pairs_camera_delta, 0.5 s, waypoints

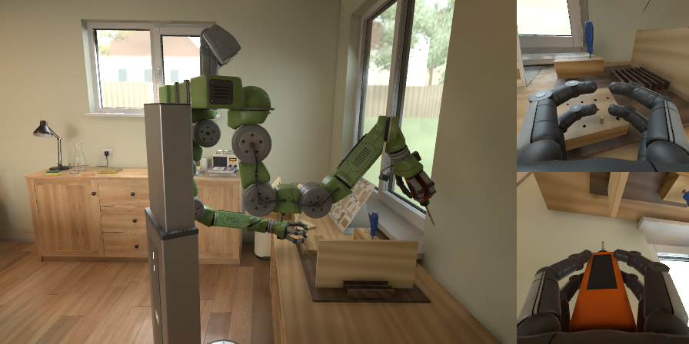R 524 72 968, 54 80 27, -17 -21 96, 29, tips 19 -22 145, 18 23 144, -18 26 146, -18 -25 146. L 219 278 1324, 96 16 -23, -26 20 -95, 15, tips 18 15 130, 18 -16 131, -18 -16 131, -18 16 130. Base. Camera 1362, 1 -98 -20

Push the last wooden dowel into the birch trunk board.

R: position x=+0 y=-1 z=+0 grip=-15 thumb thumb_x=-1 thumb_y=+34 thumb_z=-17 index index_x=+2 index_y=-49 index_z=-36 middle middle_x=+2 middle_y=-50 middle_z=-28 ring ring_x=+2 ring_y=+50 ring_z=-31 | L: position x=+4 y=-78 z=-22 rotation rx=+1.9 ry=+2.0 rz=+0.5 grip=+1 thumb thumb_x=+0 thumb_y=+0 thumb_z=+0 index index_x=+0 index_y=+0 index_z=+0 middle middle_x=+0 middle_y=+0 middle_z=+0 ring ring_x=+0 ring_y=+0 ring_z=+0 | base forward=+0 left=+0 turn_left=+0.0
